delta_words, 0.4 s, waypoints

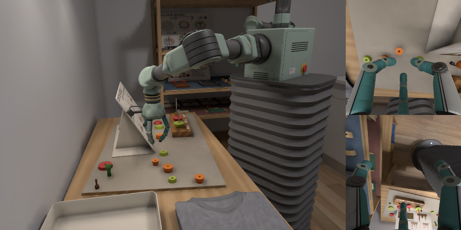R 468 169 1538, 0 100 0, -19 0 -98, 142, tips 0 -82 147, 71 41 147, -71 41 147. L -82 381 899, 0 100 0, -68 0 73, 38, tips 0 27 146, 23 -14 147, -24 -13 147. Base. Camera 1306, -1 30 95, 100 3 0

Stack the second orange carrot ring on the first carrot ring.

R right 0 L left 2 down 96 near 14 tipaway 0t500500500i500500500m500500500 B500500500
